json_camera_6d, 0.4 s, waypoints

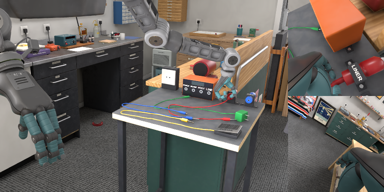R -193 87 540, -1 94 33, 75 23 -62, 96, tips 15 -12 123, 21 106 124, 4 106 125, -13 107 122. L 413 19 1420, 50 84 20, 77 -33 -55, 9, tips 18 -30 106, 18 -64 108, 7 -44 74, -10 -40 66. Base. Camera 508, 1 -94 -33
{"right": {"position": [-0.193, 0.087, 0.540], "rotation": [0.656, -0.239, 0.716, 0.755, 0.225, -0.616], "gripper": 0.096, "thumb": [0.015, -0.012, 0.123], "index": [0.021, 0.106, 0.124], "middle": [0.004, 0.106, 0.125], "ring": [-0.013, 0.107, 0.122]}, "left": {"position": [0.413, 0.019, 1.420], "rotation": [0.395, -0.426, 0.814, 0.769, -0.331, -0.547], "gripper": 0.009, "thumb": [0.018, -0.030, 0.106], "index": [0.018, -0.064, 0.108], "middle": [0.007, -0.044, 0.074], "ring": [-0.010, -0.040, 0.066]}, "base": [0.000, 0.000, 0.000]}

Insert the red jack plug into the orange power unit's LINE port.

{"right": {"position": [-0.193, 0.087, 0.540], "rotation": [0.655, -0.239, 0.716, 0.755, 0.225, -0.616], "gripper": 0.096, "thumb": [0.015, -0.012, 0.123], "index": [0.021, 0.106, 0.124], "middle": [0.004, 0.106, 0.125], "ring": [-0.013, 0.107, 0.122]}, "left": {"position": [0.389, -0.013, 1.392], "rotation": [0.403, -0.423, 0.812, 0.768, -0.326, -0.551], "gripper": 0.009, "thumb": [0.018, -0.029, 0.106], "index": [0.017, -0.064, 0.107], "middle": [0.007, -0.044, 0.074], "ring": [-0.010, -0.040, 0.066]}, "base": [0.000, 0.000, 0.000]}
